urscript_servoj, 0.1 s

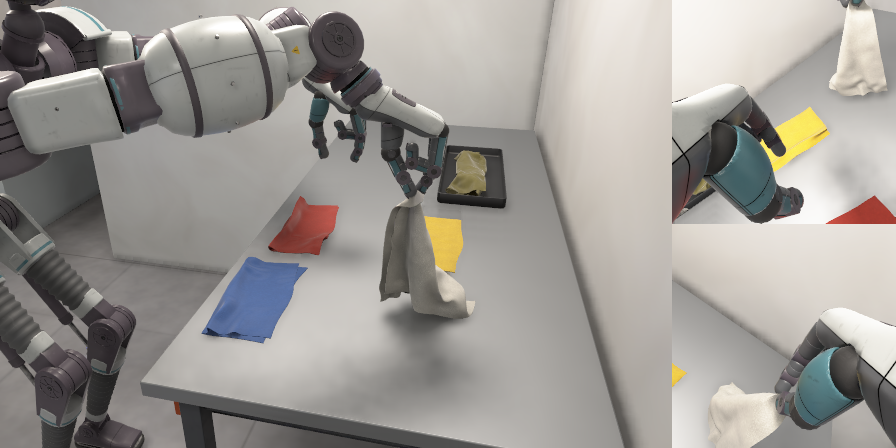R joints 126 37 -87 78 67 -64 41, 964 -168 1103, 9 2 -100, 99 9 9, 0, tips 18 50 151, 25 65 153, 9 56 79. L joints 117 39 -76 107 59 -84 61, 782 70 1068, 0 -1 -100, -100 8 0, 28, tips 21 -25 153, 22 -91 155, 9 -54 92. Torso joints 405. Base. Camera 1038 -982 1435, -22 87 -44, 97 24 0
servoj([2.1949, 0.6371, -1.5112, 1.3593, 1.1740, -1.1216, 0.7190]) # right
rq_move(255) # right
set_thumb([0.018, 0.050, 0.151]) # right
set_index([0.025, 0.065, 0.153]) # right
set_middle([0.009, 0.056, 0.079]) # right
servoj([2.0376, 0.6852, -1.3260, 1.8697, 1.0259, -1.4709, 1.0714]) # left
rq_move(196) # left
set_thumb([0.021, -0.025, 0.153]) # left
set_index([0.022, -0.091, 0.155]) # left
set_middle([0.009, -0.054, 0.092]) # left
set_torso([0.405])
set_base([0.000, 0.000, 0.0000])

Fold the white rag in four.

servoj([2.2086, 0.6150, -1.5244, 1.3707, 1.1299, -1.1795, 0.8235]) # right
set_thumb([0.023, 0.069, 0.144]) # right
set_index([0.028, 0.048, 0.145]) # right
servoj([2.0391, 0.7044, -1.3288, 1.8792, 1.0365, -1.4541, 1.0512]) # left
rq_move(195) # left
set_index([0.022, -0.092, 0.155]) # left
